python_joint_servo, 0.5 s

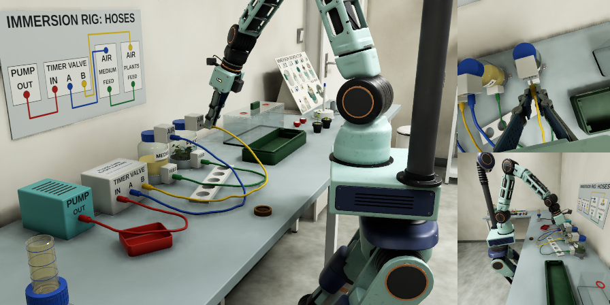R joints 21 17 -17 117 27 27 -42, 471 -275 160, 38 -12 -92, -28 -96 1, 13. Torso joints 368. Base. Camera 111 1126 495, 20 -94 -29, -98 -21 -1
arm.servo_j([0.366, 0.289, -0.294, 2.040, 0.473, 0.473, -0.731])
arm.gripper.move(0.013)
torso.move(0.368)
base.move(0.000, 0.000, 0.000)

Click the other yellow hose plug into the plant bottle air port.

arm.servo_j([0.362, 0.318, -0.293, 2.000, 0.471, 0.484, -0.716])
arm.gripper.move(0.000)
